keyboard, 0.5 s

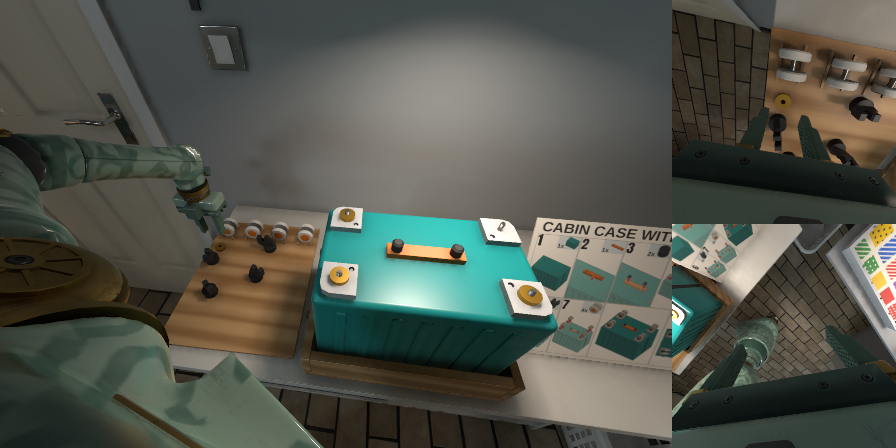R 515 124 -56, 0 100 0, 79 0 -61, 110. L -339 537 516, 0 100 0, 98 0 -18, 42. Base. Head 38 45. Camera 625, 0 71 71, 100 0 0

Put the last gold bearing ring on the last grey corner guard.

L> a1 f23 s1
